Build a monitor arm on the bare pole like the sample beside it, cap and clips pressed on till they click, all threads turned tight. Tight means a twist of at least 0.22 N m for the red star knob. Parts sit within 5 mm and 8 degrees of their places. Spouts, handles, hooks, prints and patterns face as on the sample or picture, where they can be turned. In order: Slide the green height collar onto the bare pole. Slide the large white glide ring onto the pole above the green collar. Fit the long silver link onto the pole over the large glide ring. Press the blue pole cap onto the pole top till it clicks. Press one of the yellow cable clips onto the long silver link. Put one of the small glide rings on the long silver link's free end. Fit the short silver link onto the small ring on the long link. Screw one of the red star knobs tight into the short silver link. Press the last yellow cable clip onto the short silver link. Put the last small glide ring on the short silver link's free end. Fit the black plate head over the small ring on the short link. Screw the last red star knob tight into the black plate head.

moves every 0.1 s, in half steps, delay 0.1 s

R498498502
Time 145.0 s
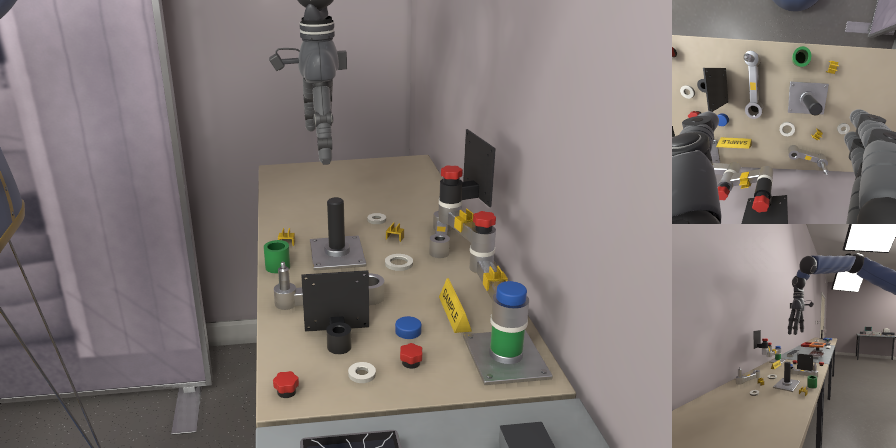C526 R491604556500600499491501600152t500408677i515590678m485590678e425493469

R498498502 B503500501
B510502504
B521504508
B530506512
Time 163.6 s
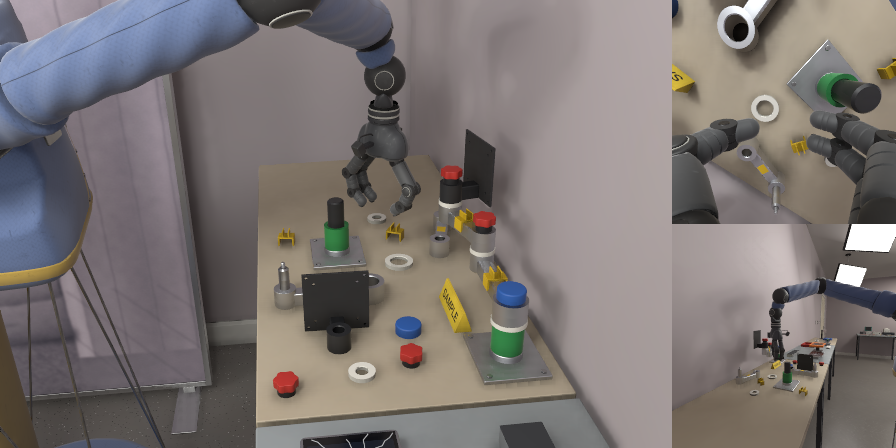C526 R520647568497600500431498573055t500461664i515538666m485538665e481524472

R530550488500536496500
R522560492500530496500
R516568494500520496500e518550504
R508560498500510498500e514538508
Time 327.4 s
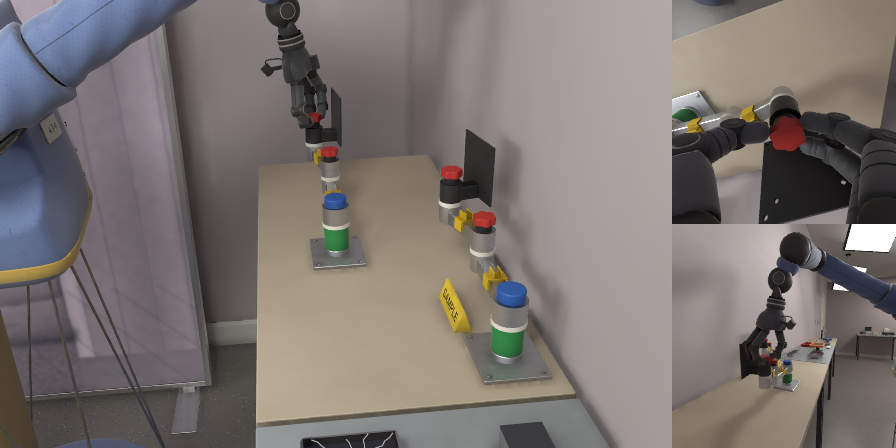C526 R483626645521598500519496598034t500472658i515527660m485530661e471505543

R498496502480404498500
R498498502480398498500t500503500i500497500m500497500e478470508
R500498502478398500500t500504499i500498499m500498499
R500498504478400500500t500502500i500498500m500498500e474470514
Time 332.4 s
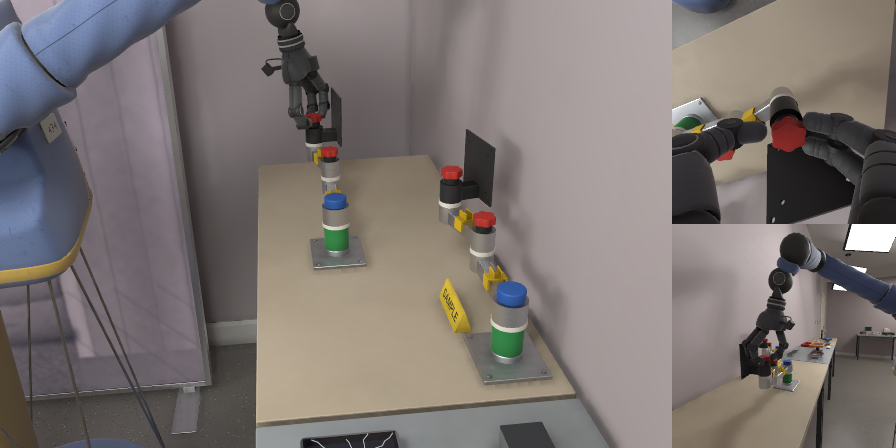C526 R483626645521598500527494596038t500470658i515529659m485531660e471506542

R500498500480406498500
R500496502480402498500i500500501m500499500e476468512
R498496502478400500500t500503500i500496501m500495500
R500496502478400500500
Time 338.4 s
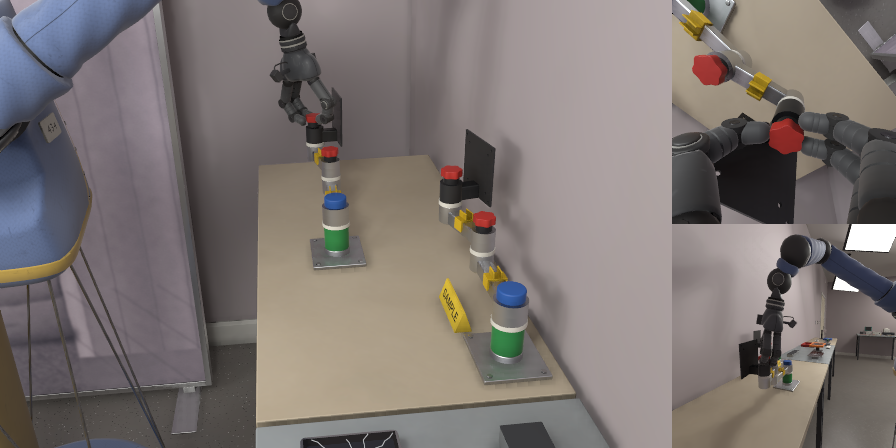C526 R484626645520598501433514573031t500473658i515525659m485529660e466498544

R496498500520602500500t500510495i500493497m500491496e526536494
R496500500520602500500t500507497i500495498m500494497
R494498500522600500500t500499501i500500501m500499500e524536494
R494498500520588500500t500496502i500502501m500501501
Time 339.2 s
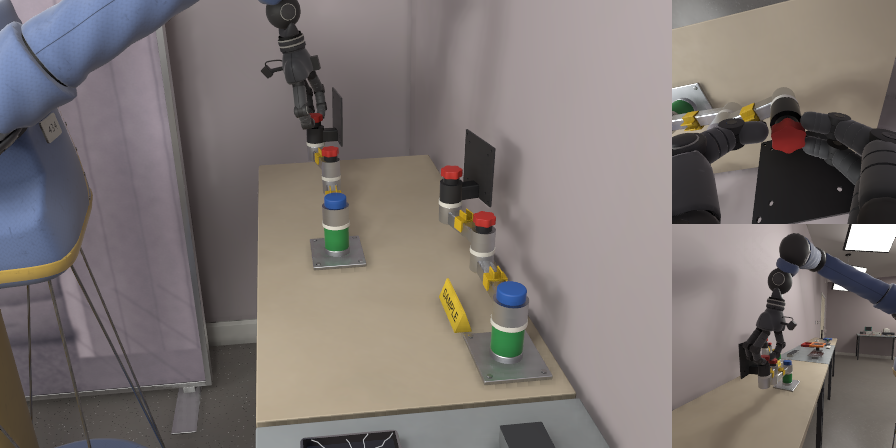C526 R483627645521598500507498600036t500471658i515527660m485532661e471505543

R500496504480398498500t500503501m500495500
R500498504480400498500i500500501m500495500e474468512
R500498502486436500500t500499500m500499500
R498498502502512500500t500502499i500498500m500499499
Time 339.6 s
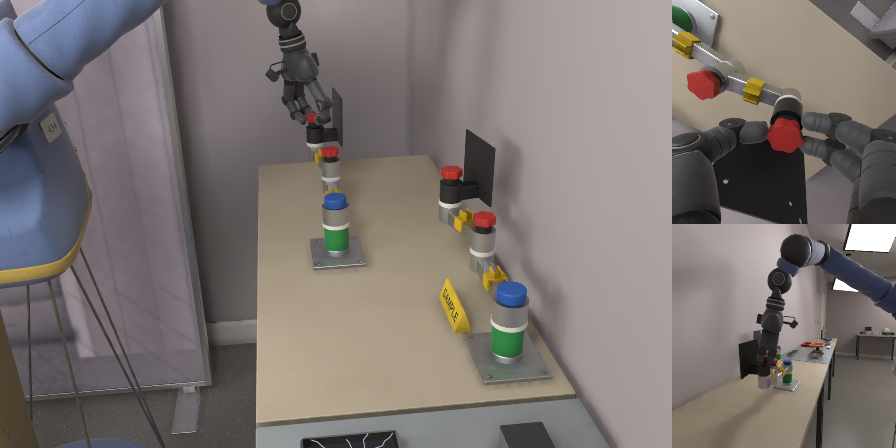C526 R484626645521598500433514573033t500472659i515528660m485528660e464497545

R496500500516572500500t500507496i500494497m500495497
R496500498520596500500t500511495i500491496m500492496e528536490
R496498498520600500500t500508497i500494498m500494498
R494496500520600500500t500501500i500499500m500498499e524534494
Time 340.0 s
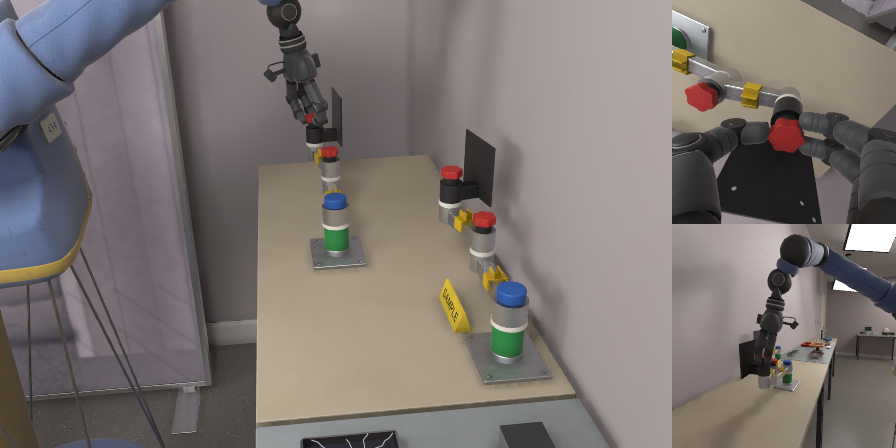C526 R483627645521598500475505597029t500475657i515525659m485528659e469503543

R494498500520596500500t500496502i500503501m500501500
R494498500514566500500t500494502i500504501m500502500
R496498500508528500500i500503500
R498496500502506500500
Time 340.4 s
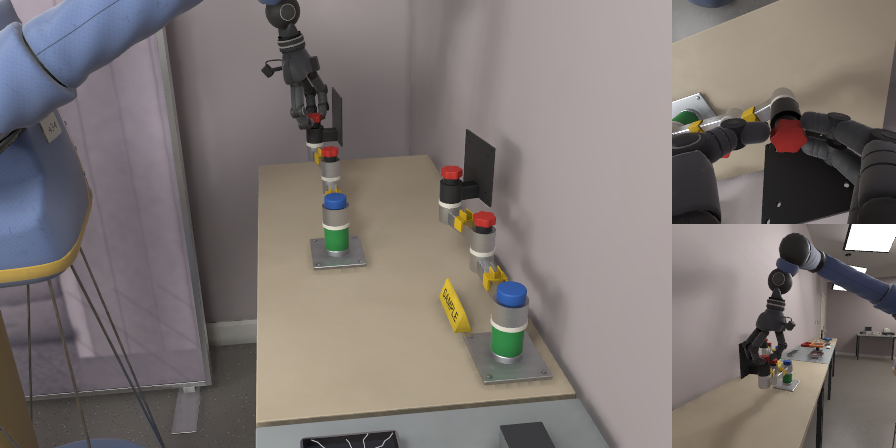C526 R483627645521598500531494595036t500471658i515528660m485532661e473508542

Re498498500
Rm500498499
hold
R498498502500498500500
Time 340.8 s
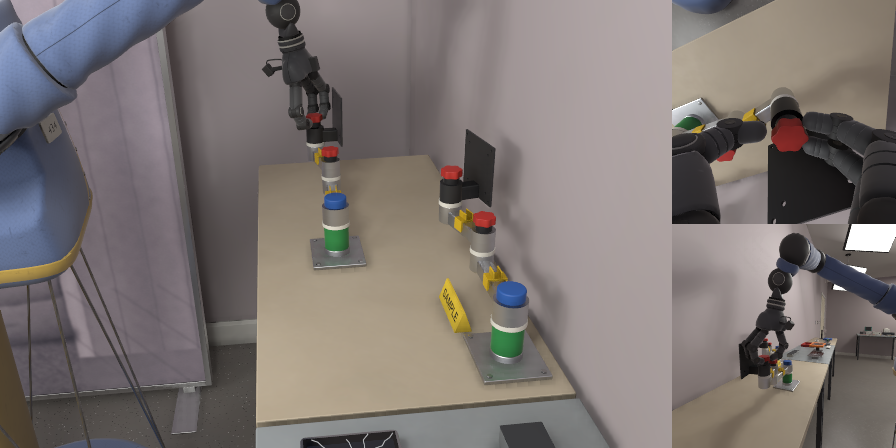C526 R483627645521598500532493595039t500469659i515529660m485532661e472507542

R498498502494468500500m500497499
R498498500486430500500m500497499e488482504
R498498500480408498500m500498499
R500496502480402498500e478470510
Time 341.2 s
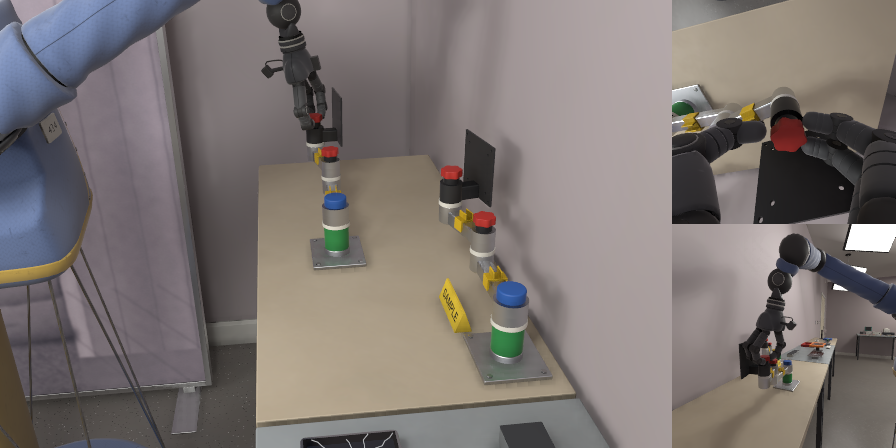C526 R483627645520598500499500600038t500469659i515529660m485530660e470503543

R500496504480400500500t500501500i500499500
R500496502480400500500t500507497i500494498m500494498
R500498502484426500500t500515493i500488495m500489496e482478510
R502498500500498500500t500502500i500498500m500501501
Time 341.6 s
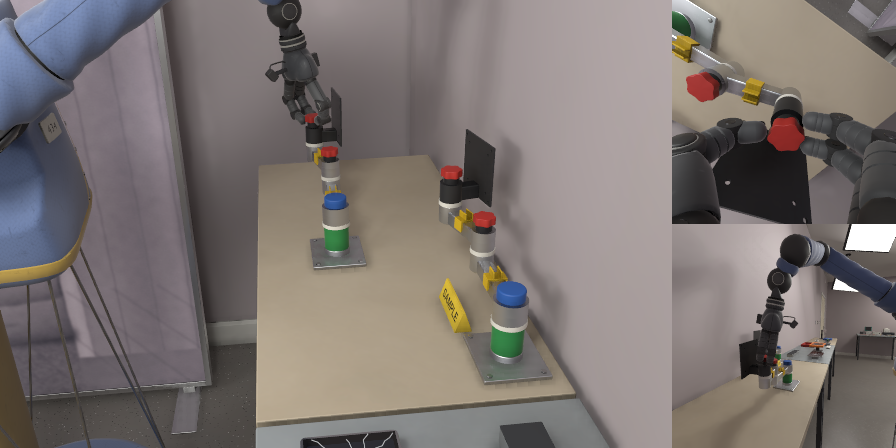C526 R483626645520598501435513575032t500473657i515526659m485528659e465497545

R500496502514566500500t500502500i500498500m500497500
R498498500520598500500t500507497i500494498m500492498e526536492
R498500500520602500500t500509496i500493497
R494498500520602500500t500503499i500497499m500496499
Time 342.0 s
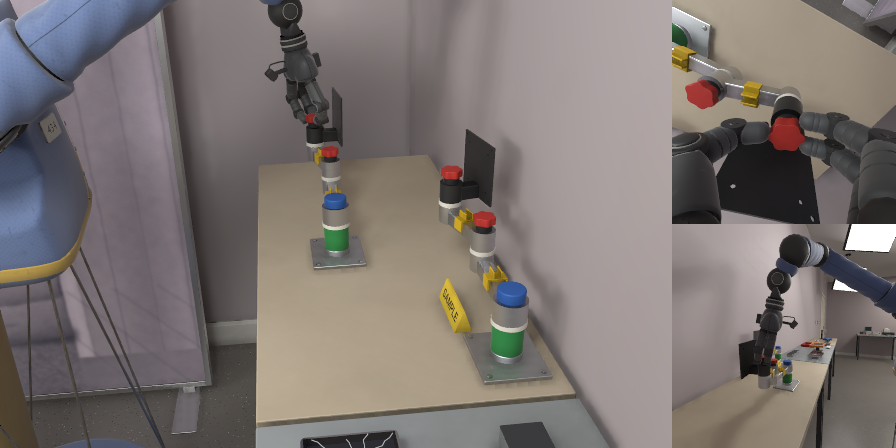C526 R484626645520598501465507593030t500475657i515525659m485528659e468501543

R494498500522600500500t500498501i500501500m500501500e524536492
R496498500512550500500t500496502i500502500m500502500
R498498500494472500500i500502500m500502499
R500496500482416500500t500497501e484476508
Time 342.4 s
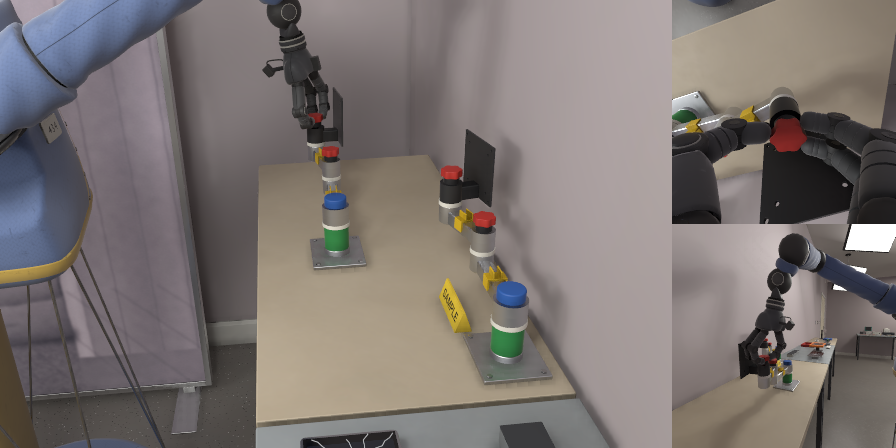C526 R483627645520598500521495598033t500473657i515527660m485531660e471506542

R500496502478400498500m500500499
R500496502480398498500t500501501m500495500e478470510
R498498504480398500500m500496501
R500496504482412500500m500496500e478474510
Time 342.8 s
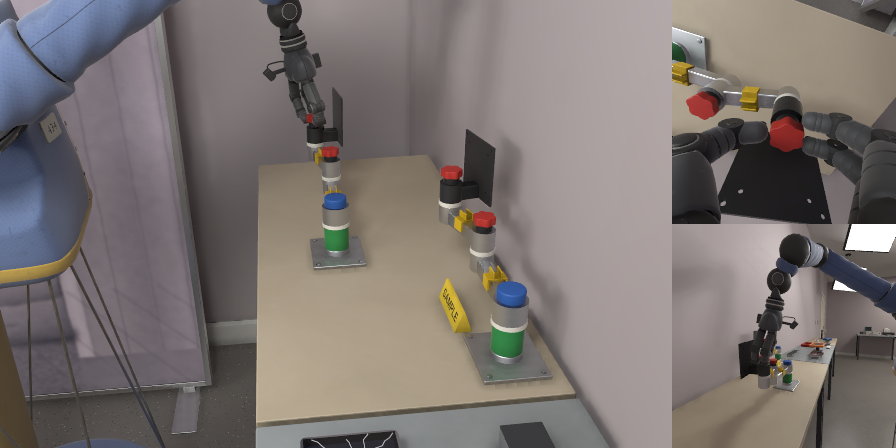C526 R484626645521598500452510587034t500472658i515528660m485529660e466499544

R498498502496482500500t500502499i500498499m500499499
R496498500512556500500t500507497i500494498m500496498
R496500498520594500500t500511494i500490496m500492496e528536490
R496500498520600500500t500510495
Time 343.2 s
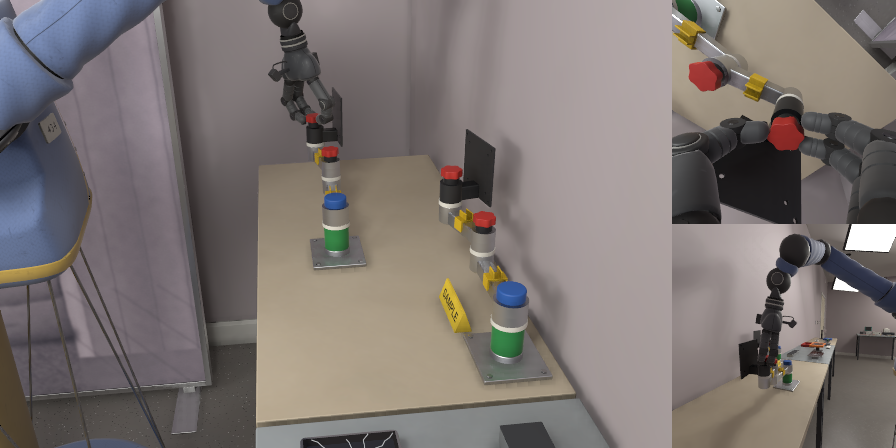C526 R484626646521598501453509588030t500474658i515526659m485527659e468501543

R494498500520602500500t500503499i500497499m500497499e524534494
R494498500522602500500t500497501i500501500m500501500
R496498500514564500500t500495502i500502500m500502500
R498498500498486500500t500495502i500502500e498498502
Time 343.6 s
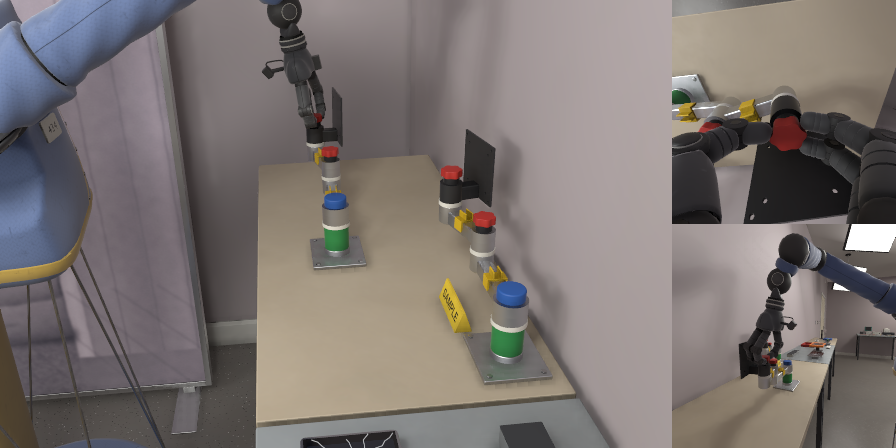C526 R483627645521598500522495597031t500475657i515527660m485529660e472508542

R500496502484424500500i500502500
R498496502480402498500
R500498502478400498500t500501500e478470510
R500498504478398500500t500505498i500497499m500497499
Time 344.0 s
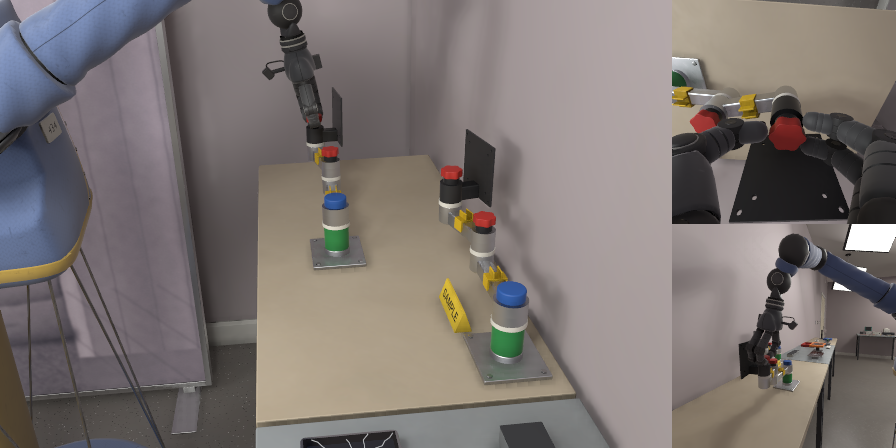C526 R484627645521598500473505596036t500471659i515529660m485530660e468501543

R500498504480404500500t500510496i500493498m500493498e476470512
R498498502494466500500t500515494i500488496m500488496
R496496500510542500500t500515493i500489496m500488496
R496498500518590500500t500514494e526534492
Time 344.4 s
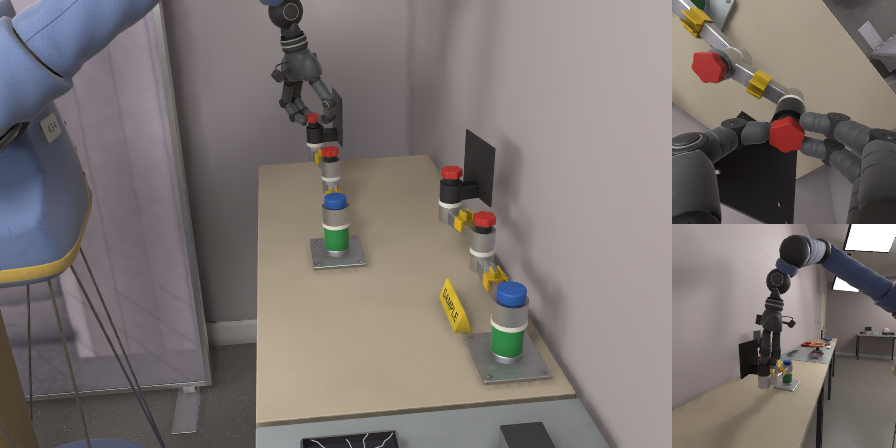C526 R484627645520598501436513576029t500475658i515525658m485527659e467499544

R496496502520602500500t500512495i500493497m500490496
R494496502522602500500t500506498i500496499m500494498e524536494
R494498502522602500500t500500501i500499499m500499499
R494498502516578500500t500497501i500501499m500500499
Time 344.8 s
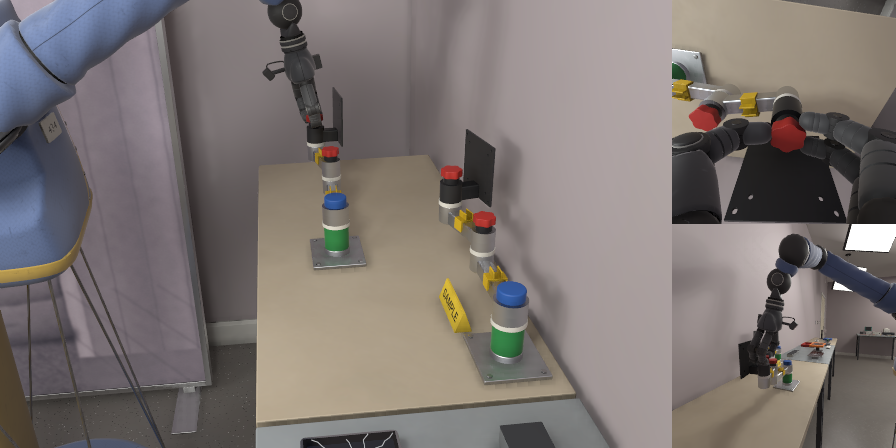C526 R484627645521598500502499600029t500477656i515526660m485529661e471506542

R498498502502504500500t500496501i500502499m500501498e502504500
R500498502488434500500i500501499e486478502
R498496500480402500500
R498496502478398498500t500500501i500499501m500498500
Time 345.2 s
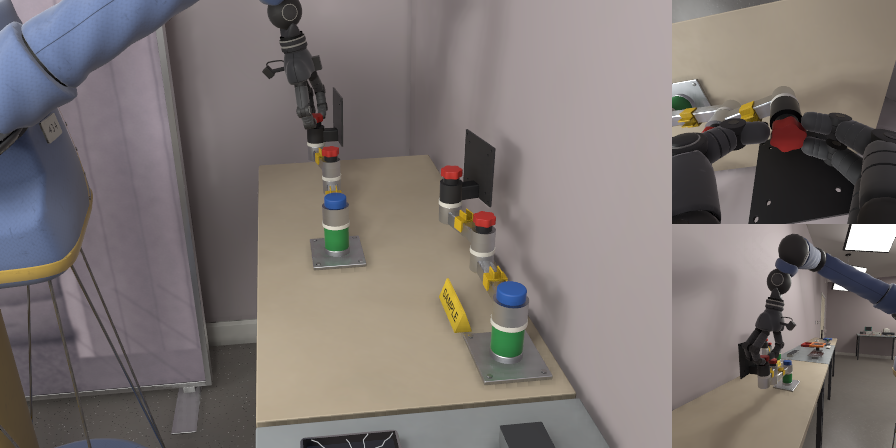C526 R484627645521598500503499600034t500473657i515528659m485530659e471505543

R500496504480400498500i500501501m500500501e478472512
R502498502480400500500t500505499i500497500m500496500
R500498502490450500500t500511496i500493498m500493498
R496498502506528500500t500514494i500489496m500489496e508512500
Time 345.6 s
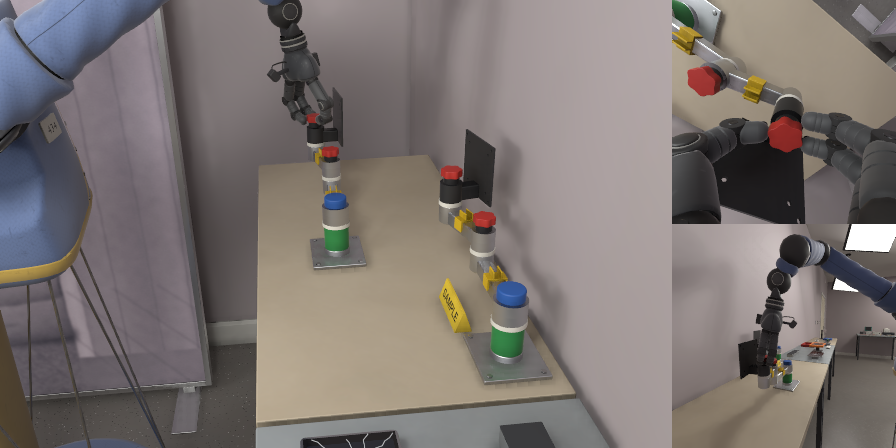C526 R484627645520598501431514571032t500474658i515527659m485529660e466498544

R496498502516584500500t500510495i500493497m500492496
R494498502520602500500t500510496m500491497e526536494
R494498502522604500500t500506498i500496499m500494498
R494496502522604500500t500501500i500499499m500498499e526538490
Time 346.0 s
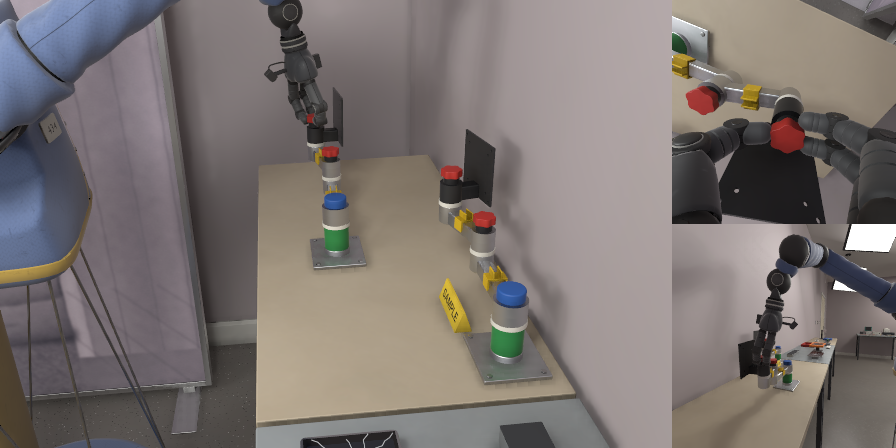C526 R484627645521598500480504598028t500477657i515525659m485529660e470504543

R496498502520590500500t500498501i500501500m500500499
R498498502504520500500t500496501i500502499m500501498e506510498
R498498500488444500500t500496501
R498496502480406500500e482470506
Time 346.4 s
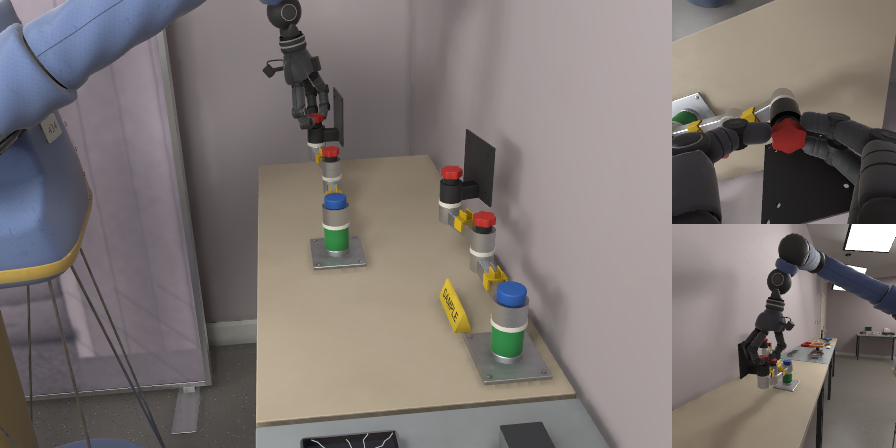C526 R484627645521598500515497599032t500474657i515527659m485531660e471506543

R498498502480400500500t500499501i500500501m500500501
R500496502480398498500t500502500i500499500m500498500e476468510
R500498502480398498500t500508498i500494499m500494499
R500496504486436500500t500514494i500490496m500489496
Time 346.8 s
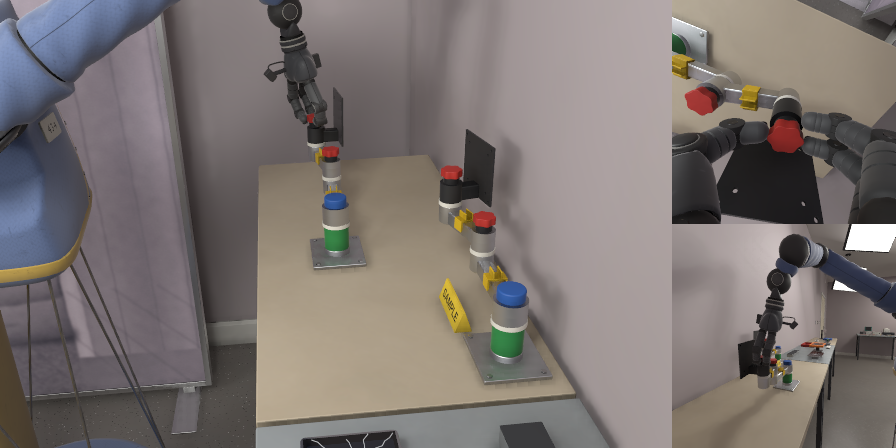C526 R484627645521598500445511583034t500473658i515527659m485531660e466499544

R498498504502514500500t500514494i500490496m500490496
R496498504516576500500i500493498e520528494
R496498504522600500500t500510496i500495499m500492498
R494496502522604500500t500507497i500497499m500494498e526536492
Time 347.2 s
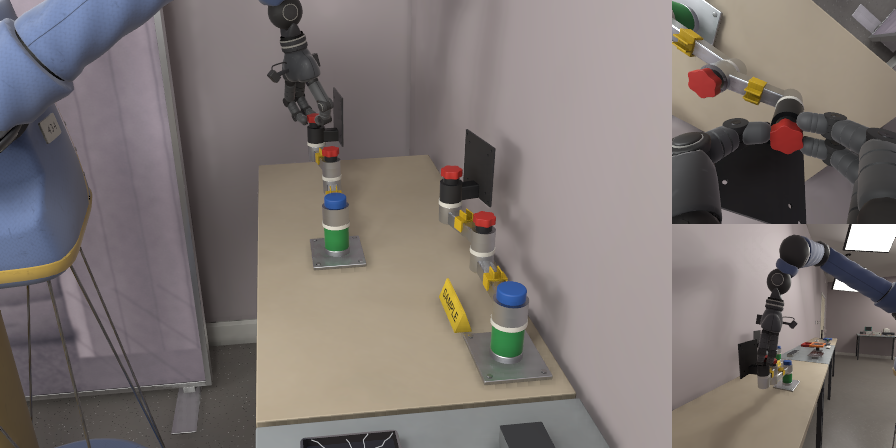C526 R484627645521598500459508591027t500476657i515523658m485529659e469502543

R494498502522604500500t500502500i500498499m500497499
R494498502520598500500t500498501i500500499m500499499e522534496
R496498502508536500500t500496501i500501499m500500498
R498498500492456500500t500495501i500501499m500500498
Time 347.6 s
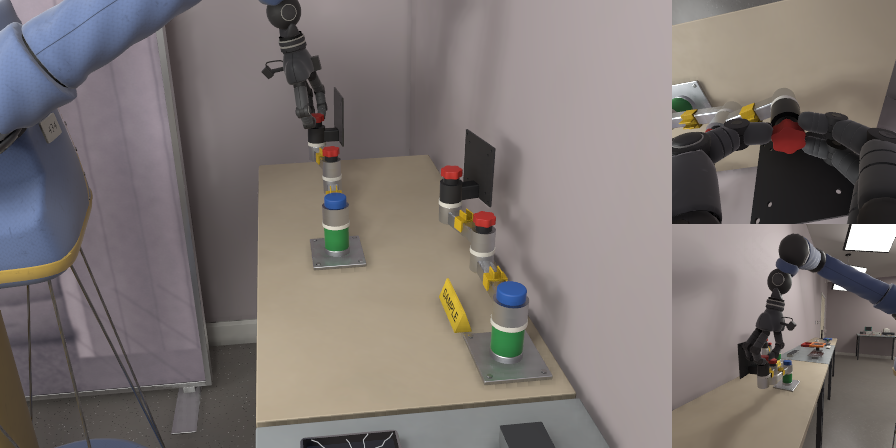C526 R483627646521598500526495596030t500476657i515525659m485532661e472507543

R500496500482410500500i500501499e484474504
R500496500478400500500
R500496502478398498500t500500502i500502502m500496501e476468512
R500498504480398500500t500501501i500502502
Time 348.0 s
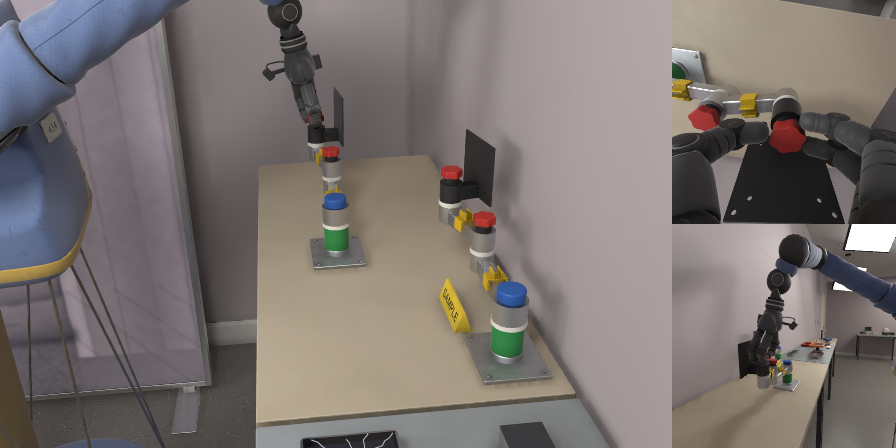C526 R484627645521598500465507594034t500472657i515526658m485532659e468501544

R500496504484424500500t500501501m500496501
R498498502500496500500t500501500i500499500m500501500e500502502
R496498502514564500500t500504498i500497499m500498499e516522494
R496498500520594500500t500508496i500494497m500495497
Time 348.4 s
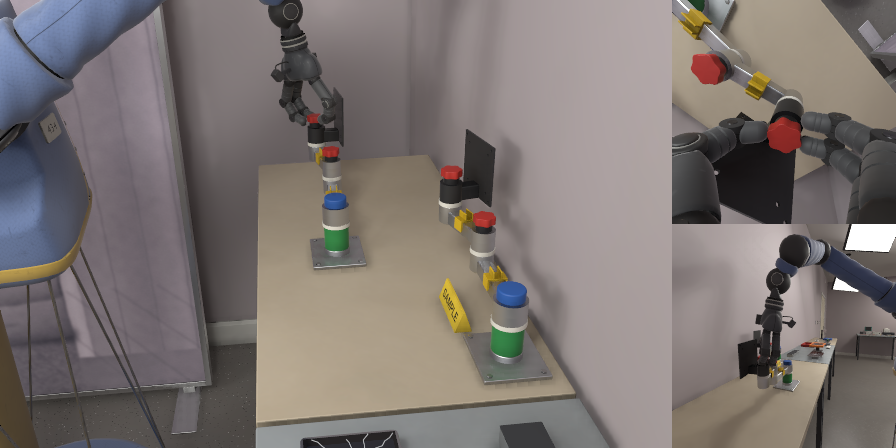C526 R484627646521598500441512579034t500472659i515527660m485529660e467500544

R496500500520600500500t500510495i500492497m500493497e526536492
R494500500520600500500t500506497i500496498m500494498
R494498500520598500500t500499500i500501500m500498499
R494498500516574500500t500494502i500505501m500501500e518526494
